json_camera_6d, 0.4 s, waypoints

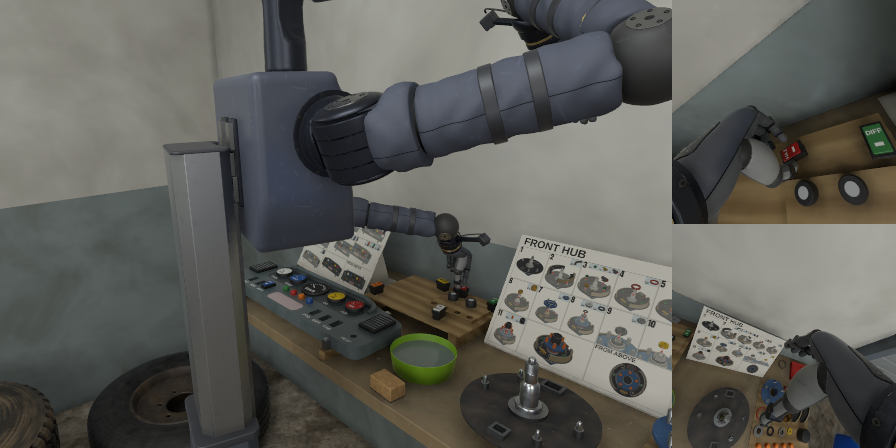R 388 -188 841, 3 96 27, 91 -13 39, 96, tips 15 -12 123, 21 106 124, 4 106 125, -13 107 122, -28 104 102. L 370 173 1401, 3 96 26, -56 23 -79, 19, tips 14 -23 124, 15 -71 125, 7 -44 74, -10 -40 67, -21 -39 60. Base. Camera 1492, -3 -96 -27
{"right": {"position": [0.388, -0.188, 0.841], "rotation": [-0.408, -0.233, 0.883, 0.913, -0.132, 0.387], "gripper": 0.096, "thumb": [0.015, -0.012, 0.123], "index": [0.021, 0.106, 0.124], "middle": [0.004, 0.106, 0.125], "ring": [-0.013, 0.107, 0.122], "little": [-0.028, 0.104, 0.102]}, "left": {"position": [0.370, 0.173, 1.401], "rotation": [0.825, 0.125, -0.551, -0.564, 0.234, -0.792], "gripper": 0.019, "thumb": [0.014, -0.023, 0.124], "index": [0.015, -0.071, 0.125], "middle": [0.007, -0.044, 0.074], "ring": [-0.010, -0.040, 0.067], "little": [-0.021, -0.039, 0.060]}, "base": [0.000, 0.000, 0.000]}

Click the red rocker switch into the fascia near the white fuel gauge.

{"right": {"position": [0.388, -0.189, 0.841], "rotation": [-0.408, -0.233, 0.883, 0.913, -0.132, 0.387], "gripper": 0.096, "thumb": [0.015, -0.012, 0.123], "index": [0.021, 0.106, 0.124], "middle": [0.004, 0.106, 0.125], "ring": [-0.013, 0.107, 0.122], "little": [-0.028, 0.104, 0.102]}, "left": {"position": [0.370, 0.186, 1.405], "rotation": [0.826, 0.129, -0.550, -0.564, 0.242, -0.790], "gripper": 0.019, "thumb": [0.014, -0.023, 0.124], "index": [0.015, -0.071, 0.125], "middle": [0.007, -0.044, 0.075], "ring": [-0.010, -0.040, 0.067], "little": [-0.021, -0.039, 0.060]}, "base": [0.000, 0.000, 0.000]}
